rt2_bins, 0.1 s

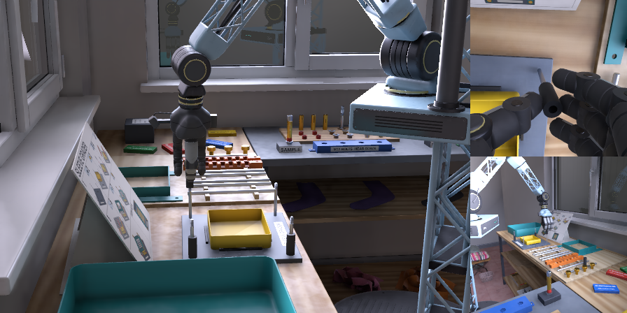R 526 450 144, 9 -13 -99, 50 -85 16, 15, tips 0 -18 175, 30 12 176, 0 20 179, -30 13 176. Base. Camera -197 1828 627, 38 -88 -28, -92 -40 0

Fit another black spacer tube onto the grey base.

0 128 128 118 128 128 128 255 128 128 128 128 128 128 128 128 128 128 128 128 128 128 128
